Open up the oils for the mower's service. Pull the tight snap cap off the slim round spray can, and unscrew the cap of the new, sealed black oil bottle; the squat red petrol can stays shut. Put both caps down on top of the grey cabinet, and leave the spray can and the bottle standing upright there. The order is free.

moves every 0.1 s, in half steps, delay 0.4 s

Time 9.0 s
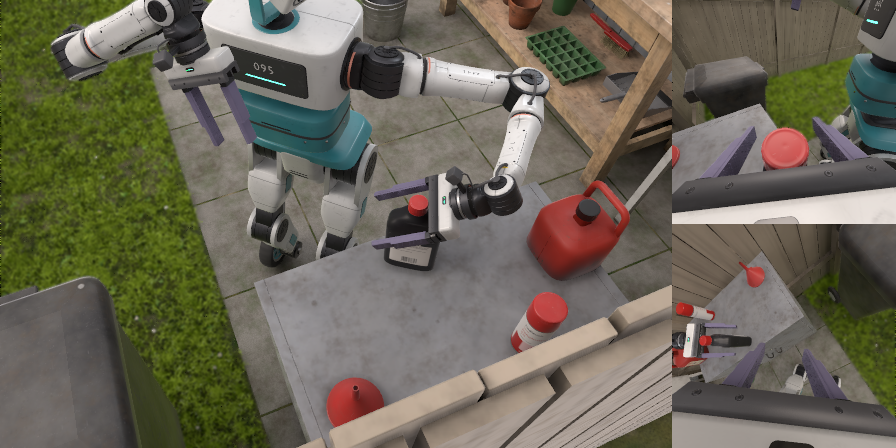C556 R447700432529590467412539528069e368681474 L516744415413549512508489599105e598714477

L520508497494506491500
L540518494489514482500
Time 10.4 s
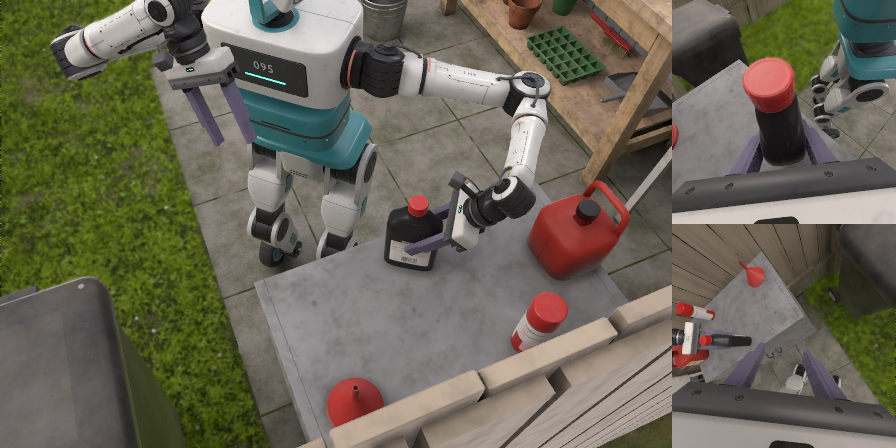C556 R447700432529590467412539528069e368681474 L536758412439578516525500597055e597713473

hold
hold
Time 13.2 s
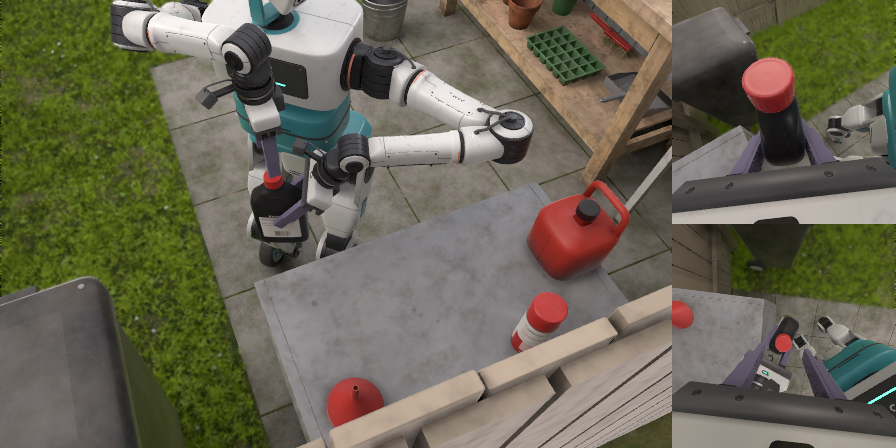C556 R462710429500600500465500594069e403662471 L462756429438578503504499600055e579703435

R501556498
R500558500
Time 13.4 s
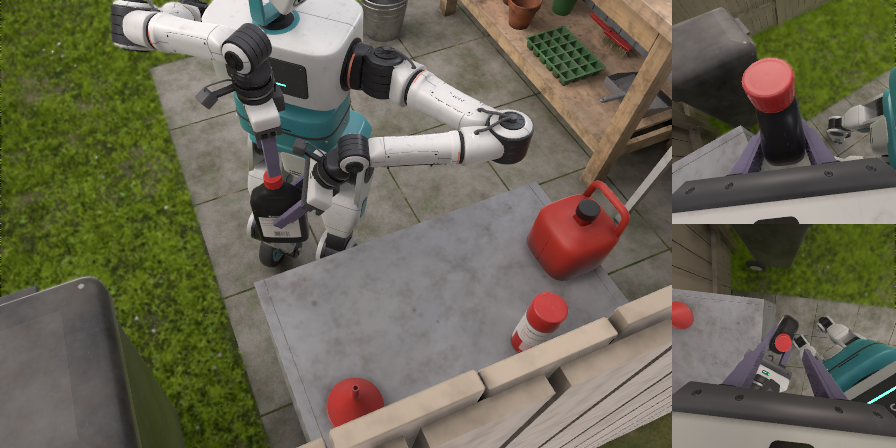C556 R462710429500600500466500594069e403662471 L462756429438578503504500600055e579703435

R500550502
R500536500 L500496502
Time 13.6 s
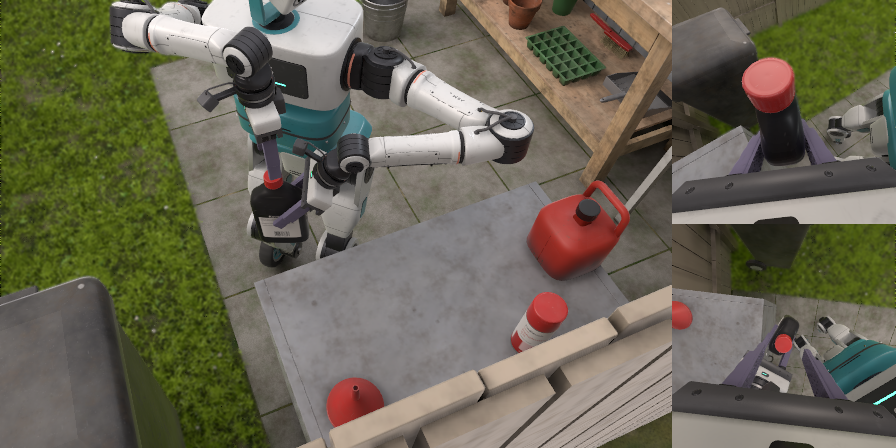C556 R462713429500600500465500594069e403663471 L462756429438578503504500600055e579703435

R500520500
hold
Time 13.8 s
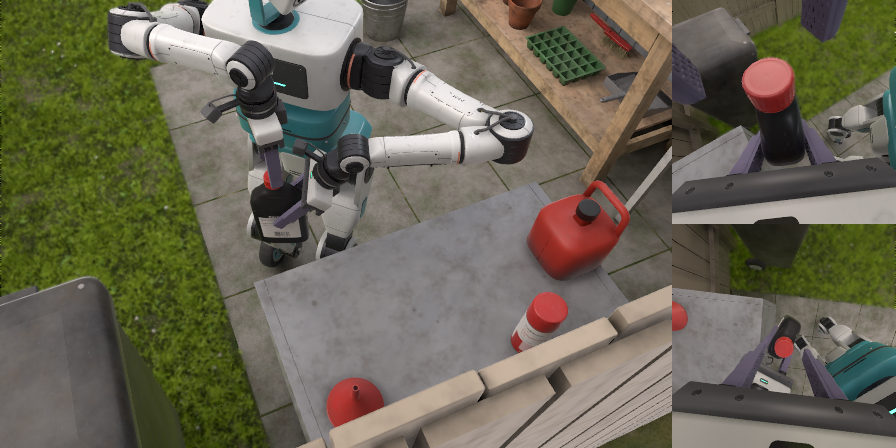C556 R463720428500600500465500594069e401665469 L462756428438578503504500600055e579703435

hold
R500498500500500500460
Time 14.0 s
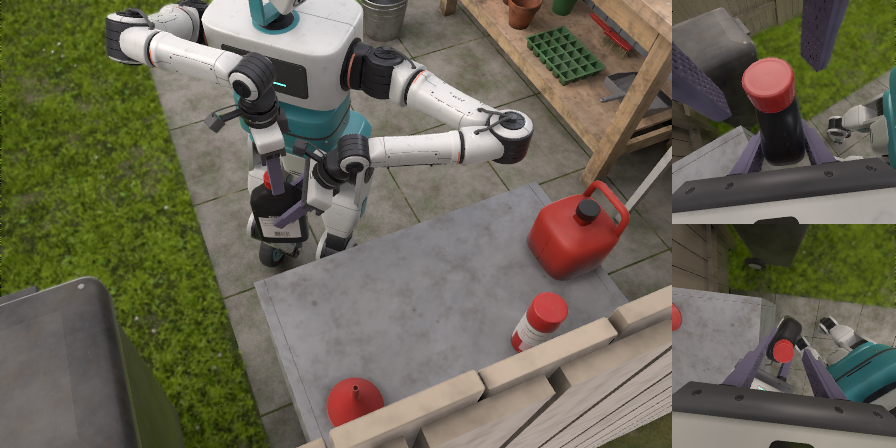C556 R462725429500600500465500594069e400667468 L462756428438578503504500600055e579703435

R500498500500500500460
R500500502500500500460
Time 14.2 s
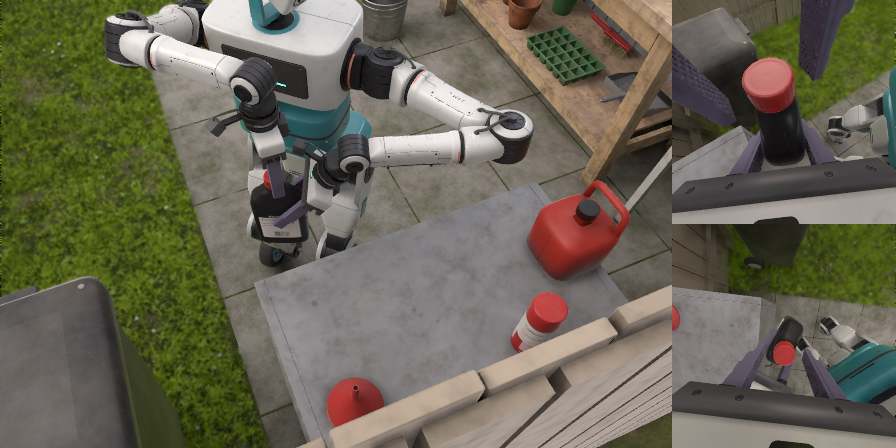C556 R462727428500600500465500594069e399668468 L462756429438578503504500600055e579703435

R500500502500500500460
R500500500500500500460
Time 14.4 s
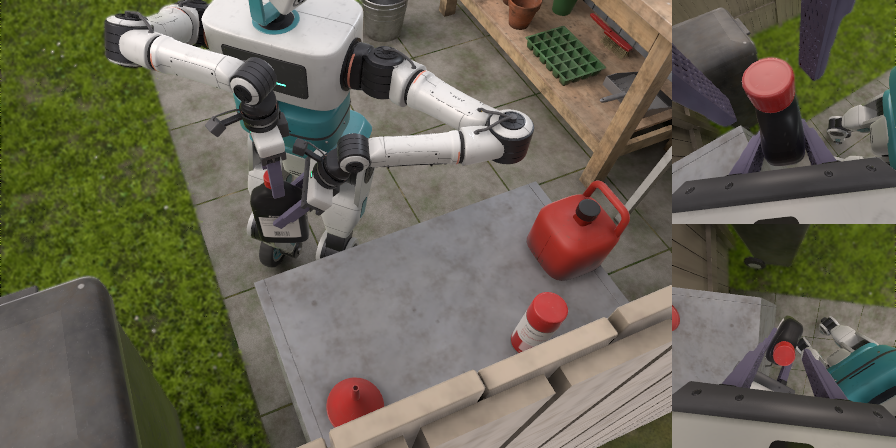C556 R462727428500600500465500594069e399668468 L462756429438578503504500600055e579703435

R500500500500500500490
R500500500500500500490
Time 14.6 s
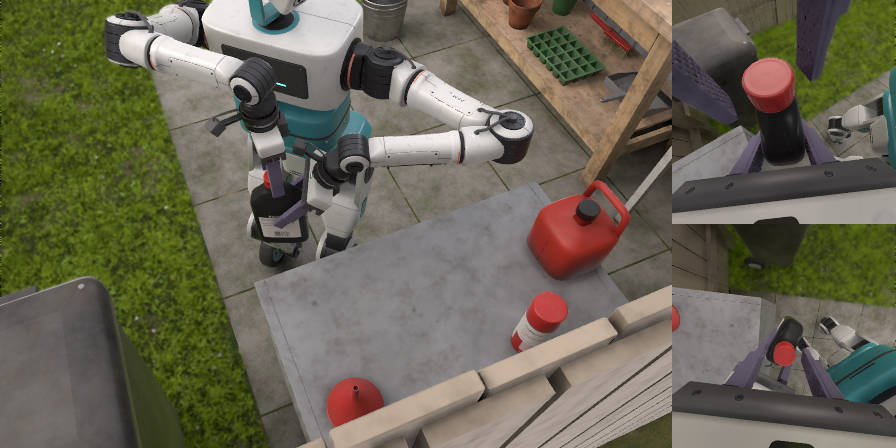C556 R462726428500600500465500594054e399668468 L462756429438578503504500600055e579703435

R500500502500500500490
hold
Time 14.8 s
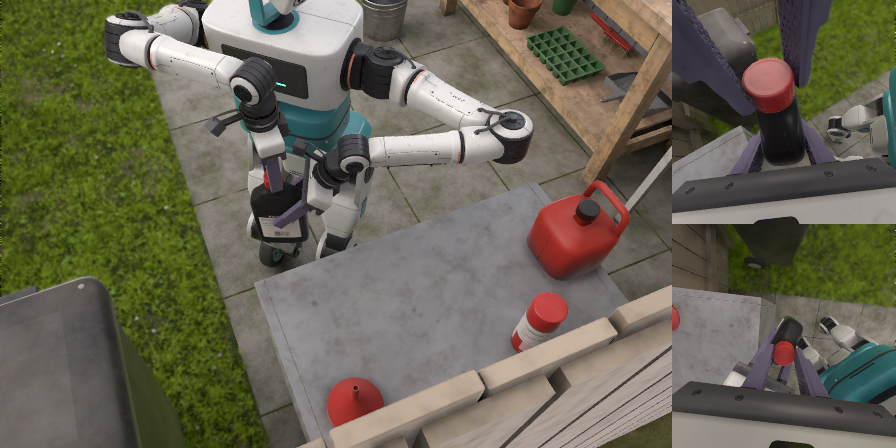C556 R462727429500600500465500594038e399668468 L462756429438578503504500600055e579703435

hold
hold
